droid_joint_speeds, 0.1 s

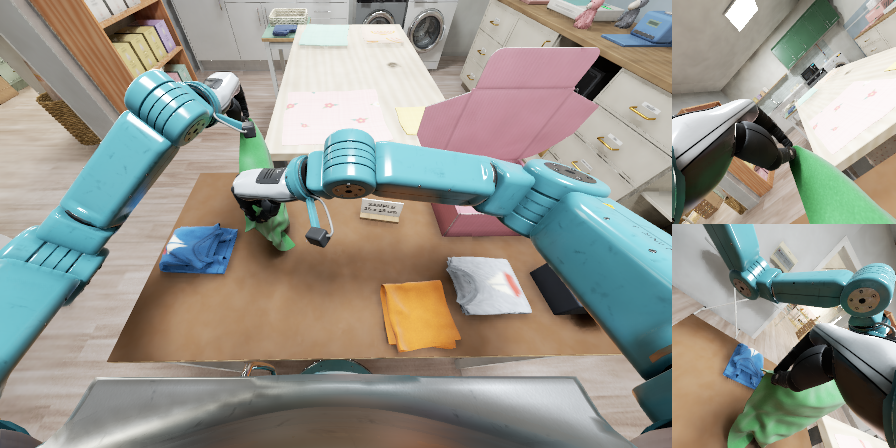R joints 78 15 -79 111 54 -46 24, 391 150 1035, 10 36 -93, 24 90 37, 0, tips 14 38 125, 17 50 125, 6 45 63. L joints 57 36 -39 113 14 -76 46, 619 202 1100, 52 0 -86, -86 -1 -52, 0, tips 16 -40 123, 16 -54 124, 7 -45 63. Torso joints 319. Base. Head 0 54. Camera 136 0 1365, 58 0 -81, 0 -100 0

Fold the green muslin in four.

[0.17, -0.04, 0.09, 0.15, 0.20, 0.09, -0.28, 1.00, 0.000, 0.000, 0.000, 0.000, 0.000, 0.000, 0.000, 0.000, 0.000, -0.09, 0.20, 0.11, 0.12, 0.09, 0.13, -0.01, 1.00, 0.000, 0.000, 0.000, 0.000, 0.000, 0.000, 0.000, 0.000, 0.000, 0.008, 0.000, 0.000, 0.00, 0.00, 0.00]
